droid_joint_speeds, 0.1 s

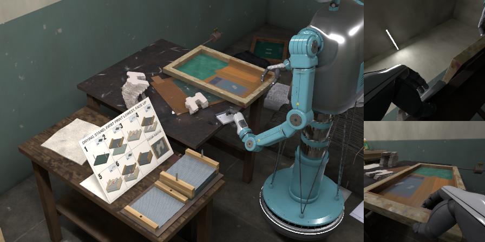R joints 21 48 -69 105 -8 -23 105, 365 -104 93, 0 63 -77, 100 1 0, 30, tips 15 24 124, 21 68 125, 4 69 125. L joints -14 11 5 63 -22 61 28, 355 257 68, 82 -33 -47, -44 17 -88, 36, tips 15 -21 125, 21 -72 125, 4 -72 125. Torso joints 370. Base. Camera -662 1903 1500, 50 -62 -60, -77 -63 1

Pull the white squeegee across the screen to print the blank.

[0.00, 0.00, 0.00, 0.00, 0.00, 0.00, 0.00, 0.85, 0.000, 0.000, 0.000, 0.000, 0.000, 0.000, 0.000, 0.000, 0.000, 0.00, 0.00, 0.00, 0.00, 0.00, 0.00, 0.00, 0.67, 0.001, -0.029, 0.000, 0.000, 0.029, 0.000, 0.000, 0.031, 0.000, 0.000, 0.000, 0.000, 0.00]
